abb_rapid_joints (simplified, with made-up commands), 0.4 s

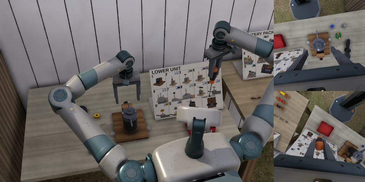R joints 121 53 -91 105 -65 107 -141, 524 -313 1196, 0 1 -100, -30 96 1, 29. L joints 108 32 -90 103 -73 96 -113, 567 129 1104, 0 1 -100, 9 100 1, 99. Torso joints 685. Camera -557 356 2287, 69 -17 -70, -27 -96 -3
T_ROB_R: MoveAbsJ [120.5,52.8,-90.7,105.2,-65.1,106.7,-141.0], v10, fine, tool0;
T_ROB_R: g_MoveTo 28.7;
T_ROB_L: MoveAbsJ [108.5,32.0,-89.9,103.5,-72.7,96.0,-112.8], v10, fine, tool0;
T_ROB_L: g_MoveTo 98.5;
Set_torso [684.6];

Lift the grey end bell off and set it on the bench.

T_ROB_R: MoveAbsJ [124.8,62.2,-95.8,101.1,-68.3,110.9,-142.5], v300, fine, tool0;
T_ROB_R: g_MoveTo 0.2;
T_ROB_L: MoveAbsJ [102.3,32.2,-93.1,107.1,-79.2,90.2,-110.7], v200, fine, tool0;
